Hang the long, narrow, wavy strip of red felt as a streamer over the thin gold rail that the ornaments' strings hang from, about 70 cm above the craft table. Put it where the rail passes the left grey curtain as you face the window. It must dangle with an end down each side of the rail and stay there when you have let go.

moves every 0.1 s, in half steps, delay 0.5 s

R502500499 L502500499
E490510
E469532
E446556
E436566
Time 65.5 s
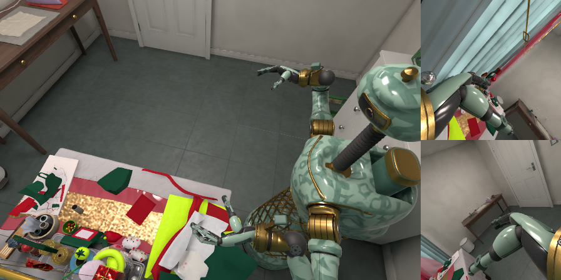C557 R556645412409522465466510593081t513490603i518589604m503590605e625675435 L504644292436503576576487564081t513510603i518411604m503411605e570672234

E448554
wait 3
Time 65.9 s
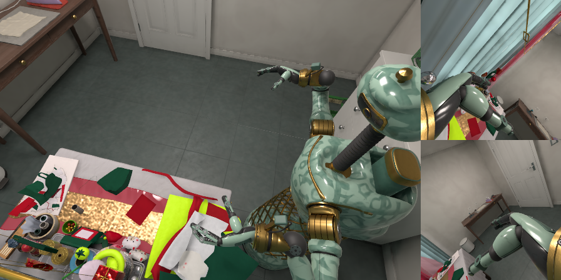C557 R556645412409522465466510593081t513490603i518589604m503590605e625674435 L504644292436503576576487564081t513510603i518411604m503411605e571672234

R502500500
L502500500
hold
hold
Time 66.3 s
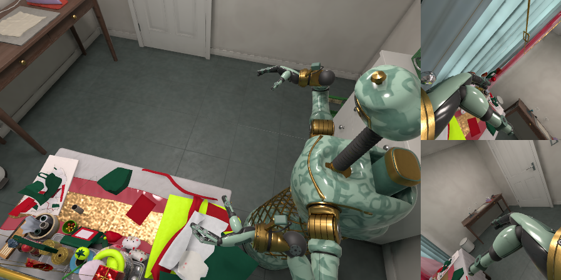C557 R556645412409522465466510593081t513490603i518589604m503590605e625674435 L504644292436504576576487564081t513510603i518411604m503411605e571672234

Lm500501500
Li498500500m500516499
Li496500500m500537488
Li496500500m501547468
Li497500500m502536463
Lm501516473
Lm501504488
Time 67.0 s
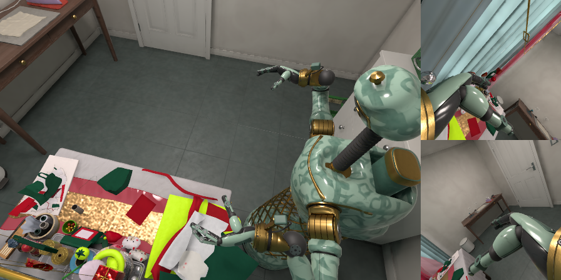C557 R556645412409522465466510593081t513490603i518589604m503590605e625675435 L504644292436504576576487564081t513510603i518411604m503411605e570672234

Lm500501494
Lt500499500m500500496
L500504502500500498500t500491501i500508501m500500497
L494512508500500494500t500487501i500511501
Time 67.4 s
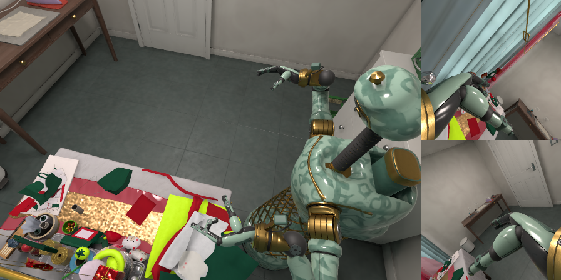C557 R556645412409522465466510593081t513490603i518589604m503590605e625675435 L504644292436504576576487564061t513510603i513411604m505462572e570672234

L484526516498498486500t500485501i500513501
L474542526496498476500t500487500i500513500
L470556534496498470500t500488500i500513500
L470562538494498468500t500494500i500508500
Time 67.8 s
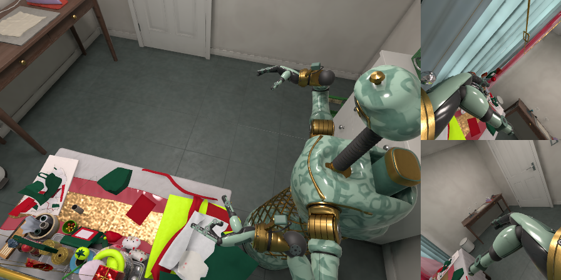C557 R556645412409522465466510593081t513490603i518589604m503590605e625675435 L504644292436504576576486564060t513510603i513412604m505463563e570672234

L474566540494496468500t500488499i500509499m500500499
L478572540494496468500t500498500i500503500m501500500
L482576540494496468500t500498500i500502500m501500500
L486578540494494468500t500493499i500509499m500500499
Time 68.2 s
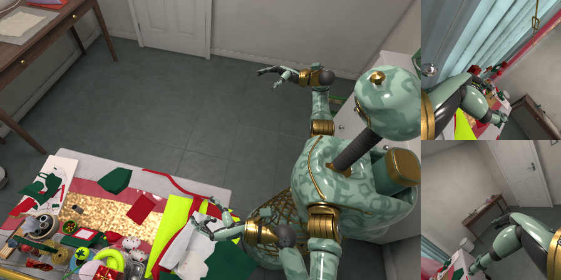C557 R556645412409522465466510594081t513490603i518589604m503590605e625675435 L499652296436514576572477565034t513493605i513428605m505463563e567668236

L492582540492494470500t501480495i502521495m500500497
L498584542492494470500t500495499i500505499m499500500
L504586542492494470500t500507501i499491501
L512590540490494470500e456502554
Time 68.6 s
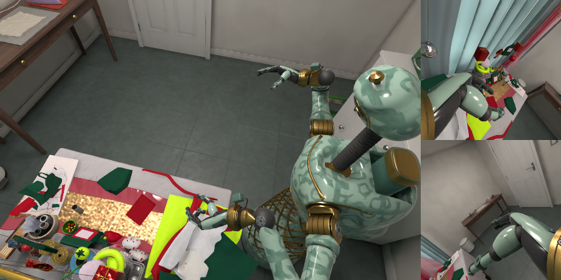C557 R556645412409522465466510594081t513490603i518589604m503590605e625675435 L493668305440533573563463568022t513484604i513437605m506463562e559661242

L518590540490494470500m500500501e456512556
L524590540490494472500
L530588536490494474500
L534582534490496474500
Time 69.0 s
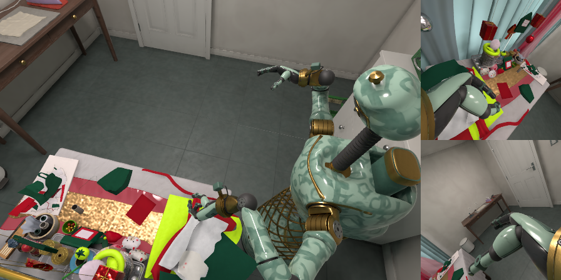C557 R556645412409522465466510594081t513490603i518589604m503590605e625675435 L491688315446550568549453573005t513474602i514449603m505463561e549657251

L530566526492496480500
L522544516496498486500
L514524508498500492500
hold
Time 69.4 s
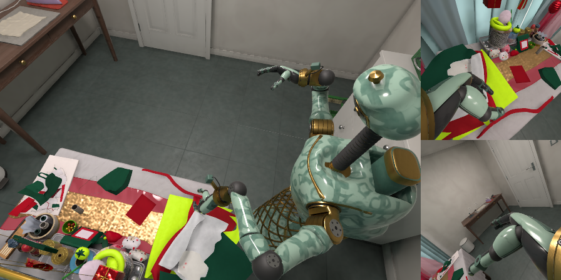C557 R556645412409522465466510594081t513490603i518589604m503590605e625674434 L495709324456566561535450579021t513484604i513437605m505463562e539658264

hold
hold
hold
hold
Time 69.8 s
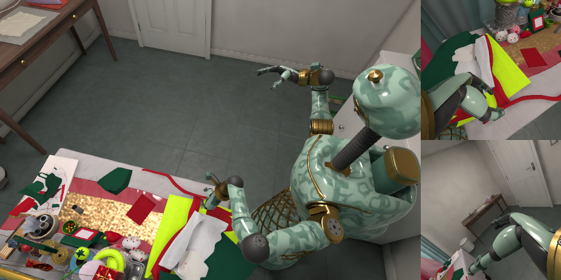C557 R556645412409522465466510594081t513490603i518589604m503590605e625674434 L501722330464575556526450583021t513484604i513437605m505463562e534662274

hold
L502500496
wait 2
L502502498t500499500
L500518500t500497500i500501500
L496538504500498500500t500493499i500505500m500500498
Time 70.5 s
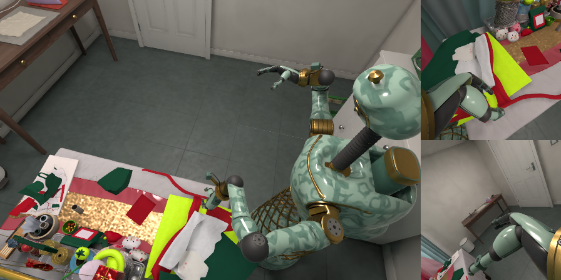C557 R556645412409522465466510593081t513490603i518589604m503590605e625675434 L501722330465575556525450583021t513484604i513437605m505463562e534662275

L494552510t500499500i500500501m500500501
L494560512t500496500i500504500m500500499
L492554512t500501500i500501500m500500501
L492542514t500498500i500504499
L494530514t500502500i500500501
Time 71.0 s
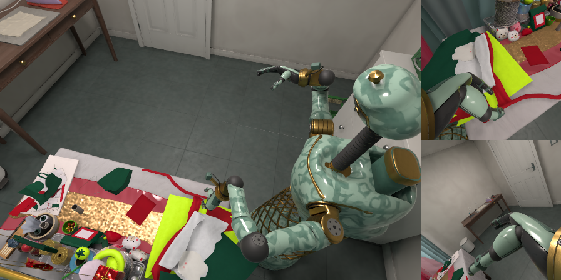C557 R556645412409522465466510593081t513490603i518589604m503590605e625674434 L501724330465575556525450583020t513483604i513437605m505463562e534663275

L494518512i500499500
L500510514i500499500
L506506516
hold
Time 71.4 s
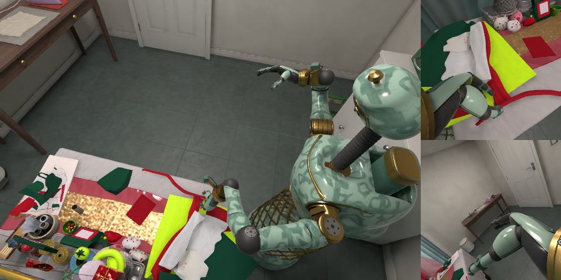C557 R556645412409523465466510593081t513490603i518589604m503590605e625674434 L499736333465575555525450583015t513479604i513440605m505464562e532670281

L504500500
hold
Lt500496500i500504500
hold
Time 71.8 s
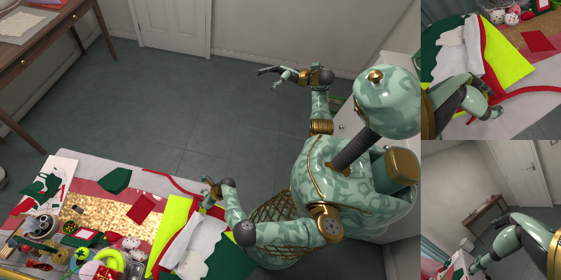C557 R556645412409522465466510593081t513490603i518589604m503590605e625674434 L498741337464575555525450583017t513481604i513440605m505464562e531673285

Lt500496500i500504500
Lt500497500i500504500
Lt500497500i500504500
Lt500497500i500504500
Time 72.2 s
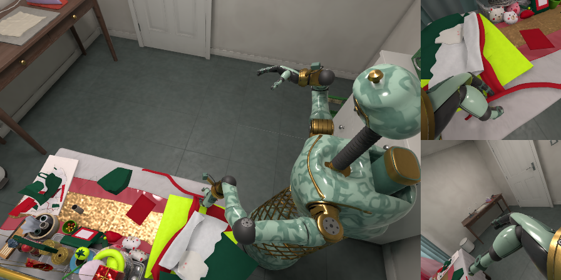C557 R556645412409522465466510593081t513490603i518589604m503590605e625674434 L498742338464575556525450583017t513481604i513440605m505464562e531673286

Lt500497500i500504500
Lt499497500i500505500
Lt500497500i501505500
Lt500497500i501505500
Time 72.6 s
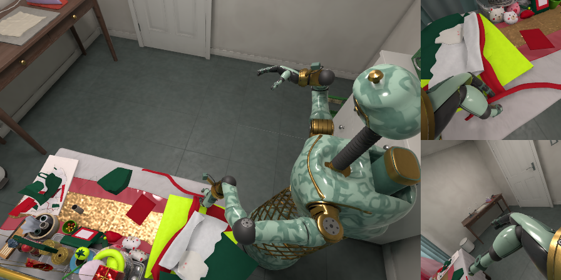C557 R556645412409522465466510593081t513490603i518589604m503590605e625674434 L498742338464575556525450583010t513477604i513445605m505464562e531673286

Lt500497500i501505500
Lt500497501i500505500
Lt500496500i501505499
Lt500496500i501505499
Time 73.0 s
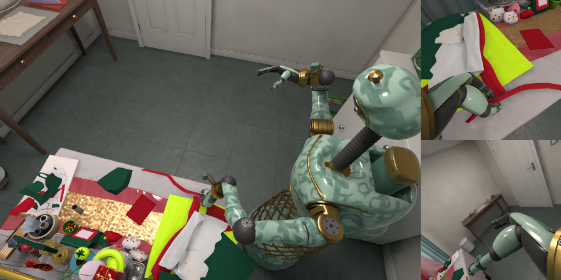C557 R556645412409522465466510593081t513490603i518589604m503590605e625674434 L498742338464575556525450583005t513474604i513450605m505464562e531673286

Lt500494500i501505499
hold
Lt500494500
Lt500492499
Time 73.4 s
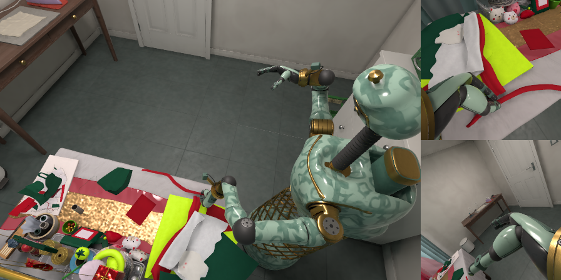C557 R556645412409522465466510593081t513490603i518589604m503590605e625674434 L498742338464575556525450583000t513470604i514455606m505464562e531673286

Lt500493498
Lt501490496i501507497m500500498
Lt501490497i501509497m500500497
Lt501490497
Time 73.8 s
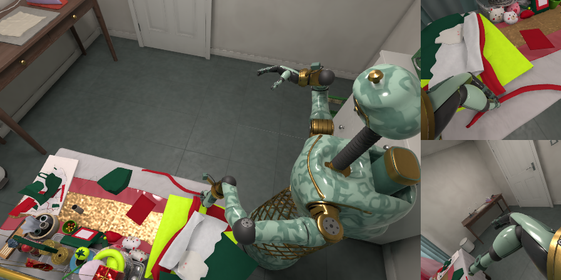C557 R556645412409522465466510593081t513490603i518589604m503590605e625674434 L498742338464575556525450583000t513468605i515458605m505464562e531673286

Lm500500497
Lm500500497
hold
Lm500500497
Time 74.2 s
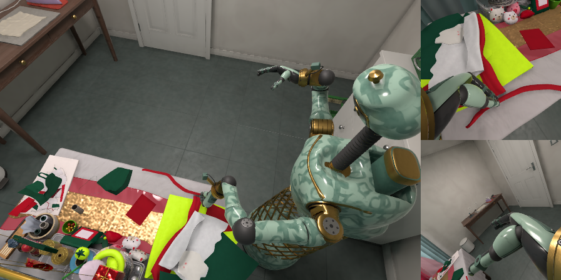C557 R556645412409522465466510593081t513490603i518589604m503590605e625674434 L498742338464575556525450583000t512465605i515457605m505463562e531673286

hold
Lm500499498
hold
hold
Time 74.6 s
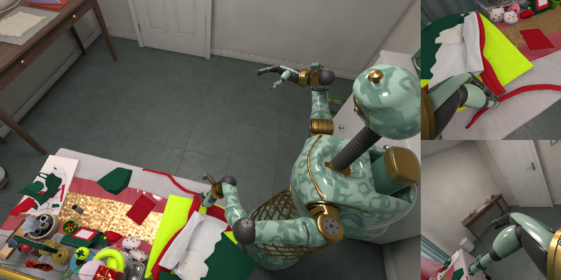C557 R556645412409522465466510593081t513490603i518589604m503590605e625674434 L498742338464575556525450583000t511465605i514458605m505463558e531673286

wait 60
L504492494t502491497i501507497m500500501
L508480490502498500500t502500499i500498500m500501503
L514468486502496500500t501512500i499486501m500501506
L516462482500496500500t501517499i498480501m500501507
L514468484m500500505
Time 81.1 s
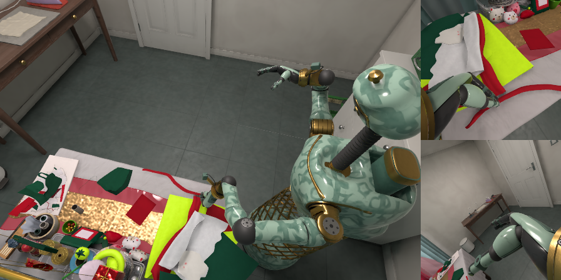C557 R556645412409522465466510593081t513490603i518589604m503590605e625674434 L498742338464575556525450583000t511465605i514458605m505462555e531673286

L510478488500498500500i499490499m500500502e502494488
L506490494
hold
L502500498
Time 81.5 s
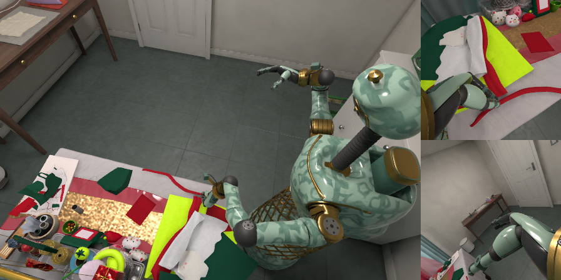C557 R556645412409522465466510593081t513490603i518589604m503590605e625674434 L500737336463575556524450583000t512468605i514455606m505463558e531671284

hold
hold
L498516502t500498500i500501500
L492532508t501494499i501505499m500500499
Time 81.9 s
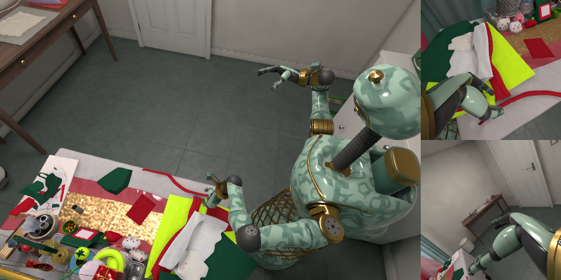C557 R556645412409522465466510593081t513490603i518589604m503590605e625674434 L502732334463575555522450584019t513482605i513439606m505464562e532668281

L490538514t500499500i500501500m500500501
L490536514t500496499i500504499m500500499
L490526512t500501500i500499500m500500501
L494518512
L502512514
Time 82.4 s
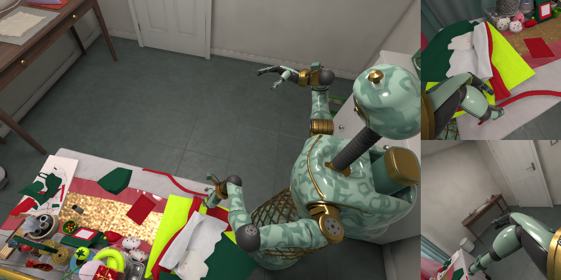C557 R556645412409522465466510593081t513490603i518589604m503590605e625674434 L501734334463575555522450584019t513483604i513438605m505464562e532669282

L506506514
L506502510
hold
hold
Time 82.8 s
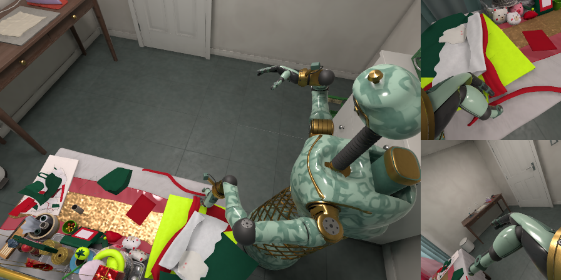C557 R556645412409522465466510593081t513490603i518589604m503590605e625674434 L499741338463575555522450584014t513479604i513442605m505464562e531674287

Lt500497500i500502500
Lt500496500i500503500
hold
Lt500497500i500503500
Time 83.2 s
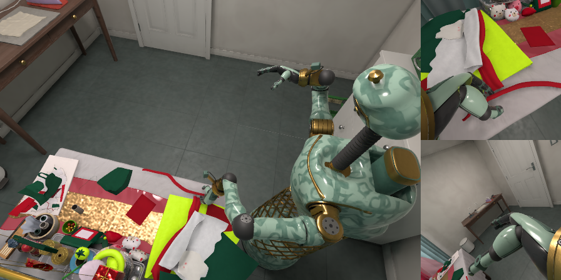C557 R556645412409522465466510593081t513490603i518589604m503590605e625674434 L499743341463575555522450584016t513480604i513440605m505464563e531675290

Lt500497500i500503500
Li500503500
Lt500497500i500503500
Li500503500
Lt500497500i500503500
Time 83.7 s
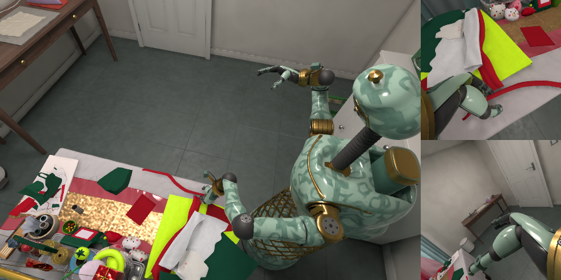C557 R556645412409522465466510593081t513490603i518589604m503590605e625674434 L499743341463575555522450584011t513477604i513443605m505464563e531675290

Li500503500
Lt499497500i500504500
Lt499497500i500504500
Lt499497500i500504500
Lt500497500i500504500
Lt500497500i500504500
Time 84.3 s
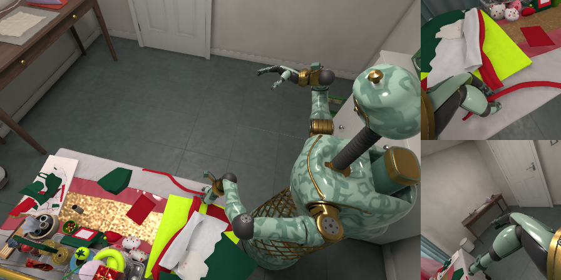C557 R556645412409522465466510593081t513490603i518589604m503590605e625674434 L499743341463575555522450584004t513472604i513448605m505464563e531675290

Lt500497500i500504500
Lt500497501i501505500
Lt500497500i501505499
Lt500495500i501506498
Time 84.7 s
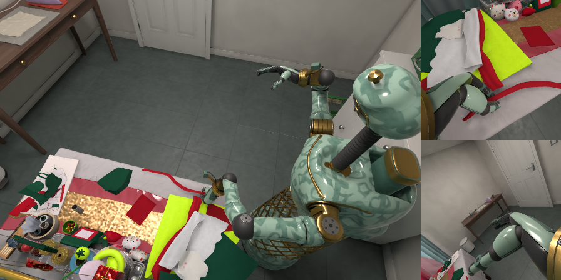C557 R556645412409522465466510593081t513490603i518589604m503590605e625674434 L499743341463575555522450584000t512469604i513452605m505464563e531675290

Lt500492499
Lt501492498i501505499m500500499
Lt501487496i501508497m500500497
hold
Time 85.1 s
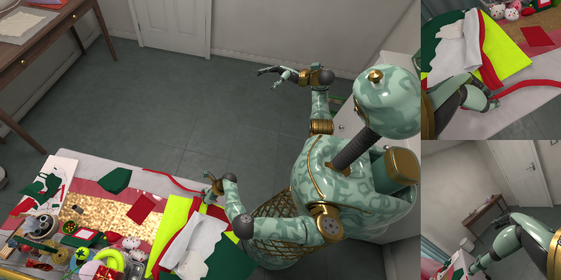C557 R556645412409522465466510593081t513490603i518589604m503590605e625674434 L499743341463575555522450584000t513467605i514455606m505464563e531675290

Lm500500497
Lm500500497
hold
Lm500500497
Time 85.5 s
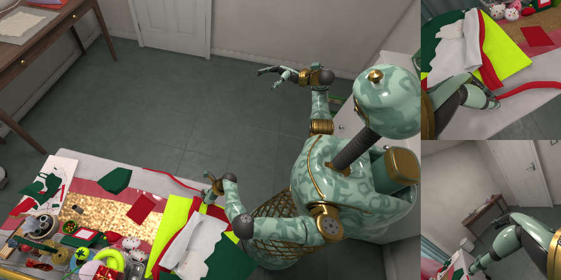C557 R556645412409522465466510593081t513490603i518589604m503590605e625674434 L499743341463575555522450584000t512467606i514458605m505464562e531675290

hold
hold
R502496496 L502496498m500499499
R502486496e500488500 L502486498m500499499e500490502
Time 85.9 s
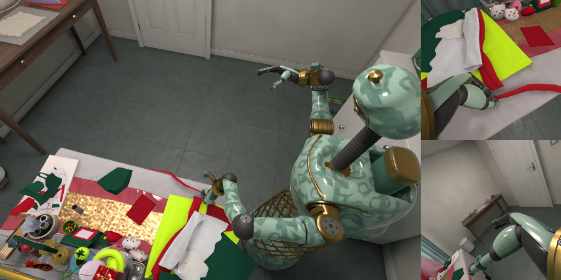C557 R556645412409522465466510593081t513490603i518589604m503590605e625674434 L499743341463575555522450584000t512465605i514458605m505464558e531675290

R502470498e500472500 L502470498e500474502
R504456498e498458500 L502456496e500462502
R504446496e498450500 L502448496e500454502
R502450496e498452500 L502452498e500456502
R502460496e500462500 L502462498e500464504
